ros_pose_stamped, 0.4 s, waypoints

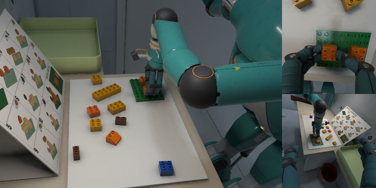R 291 -392 303, 57 73 -38, 81 -40 42, 126, tips 0 -75 146, 12 74 147, -12 74 147. L 423 -107 40, 12 0 -99, -6 -100 0, 26, tips 0 22 145, 12 -21 146, -12 -21 147. Base. Camera 695 657 586, -25 -78 -58, -96 26 6
right_pose: {position: {x: 0.2906, y: -0.3923, z: 0.3026}, orientation: {x: -0.639, y: -0.533, z: -0.542, w: 0.120}}
right_gripper: {position: 0.1261}
right_thumb: {thumb_x: 0.0000, thumb_y: -0.0749, thumb_z: 0.1456}
right_index: {index_x: 0.0115, index_y: 0.0736, index_z: 0.1467}
right_middle: {middle_x: -0.0115, middle_y: 0.0736, middle_z: 0.1467}
left_pose: {position: {x: 0.4232, y: -0.1073, z: 0.0397}, orientation: {x: -0.998, y: 0.030, z: -0.063, w: 0.000}}
left_gripper: {position: 0.0257}
left_thumb: {thumb_x: 0.0000, thumb_y: 0.0219, thumb_z: 0.1449}
left_index: {index_x: 0.0115, index_y: -0.0209, index_z: 0.1464}
left_middle: {middle_x: -0.0115, middle_y: -0.0208, middle_z: 0.1466}
base: {forward: 0.0000, left: 0.0000, turn_left: 0.000}

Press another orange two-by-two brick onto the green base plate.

right_pose: {position: {x: 0.2908, y: -0.3924, z: 0.3025}, orientation: {x: -0.639, y: -0.533, z: -0.542, w: 0.120}}
left_pose: {position: {x: 0.4223, y: -0.1078, z: 0.0261}, orientation: {x: -0.998, y: 0.031, z: -0.062, w: 0.001}}
left_gripper: {position: 0.0106}
left_thumb: {thumb_x: 0.0000, thumb_y: 0.0005, thumb_z: 0.1362}
left_index: {index_x: 0.0115, index_y: -0.0039, index_z: 0.1404}
left_middle: {middle_x: -0.0115, middle_y: -0.0038, middle_z: 0.1406}
